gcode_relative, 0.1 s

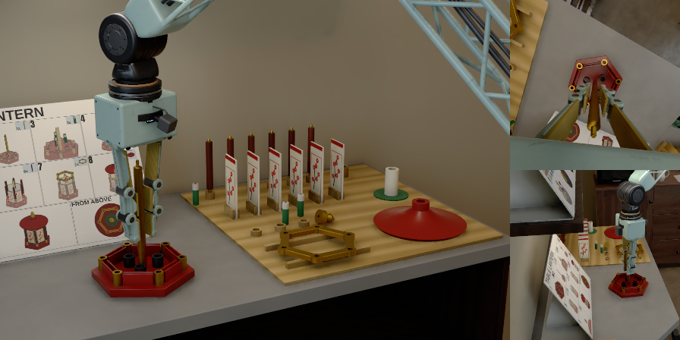R 781 425 106, 3 0 -100, -32 95 0, 24. Camera -580 852 675, 86 -41 -31, -44 -90 0

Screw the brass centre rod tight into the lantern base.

G91 G1 X0.0 Y0.0 Z0.0 A0.0 B0.0 C0.0 S0.0
